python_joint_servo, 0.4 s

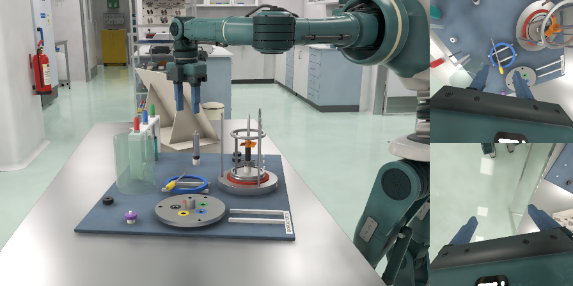R joints 117 30 -97 103 -65 92 -108, 407 -88 378, 0 0 -100, 0 100 0, 110. L joints 89 98 -88 91 -89 91 -81, 320 592 237, -1 -1 -100, -96 -27 1, 52. Torso joints 467. Base. Camera -744 1142 474, 83 -49 -27, -51 -86 0
right.servo_j([2.049, 0.528, -1.686, 1.803, -1.142, 1.604, -1.882])
right.gripper.move(0.110)
left.servo_j([1.547, 1.714, -1.541, 1.595, -1.559, 1.585, -1.416])
left.gripper.move(0.052)
torso.move(0.467)
base.move(0.000, 0.000, 0.000)

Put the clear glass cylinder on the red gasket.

left.servo_j([1.478, 1.532, -1.558, 1.163, -1.537, 1.497, -1.128])
left.gripper.move(0.019)
